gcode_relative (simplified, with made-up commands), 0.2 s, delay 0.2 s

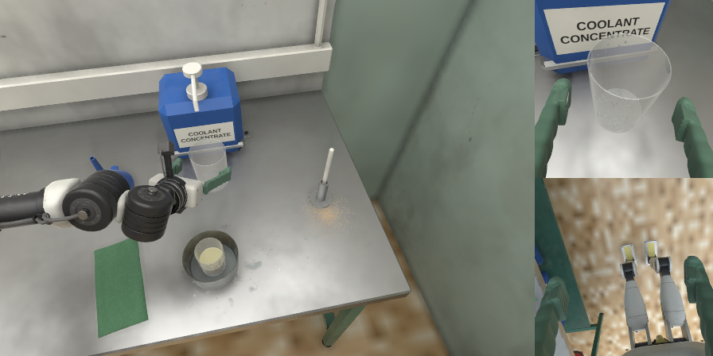R 427 77 398, 0 0 -100, 0 -100 0, 124. L 433 772 101, 33 76 -56, 92 -40 0, 110. Camera 501 270 717, 11 59 -80, 98 -19 -1

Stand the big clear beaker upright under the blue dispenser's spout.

T2 G91 G1 X-9.6 Y-21.5 Z21.5
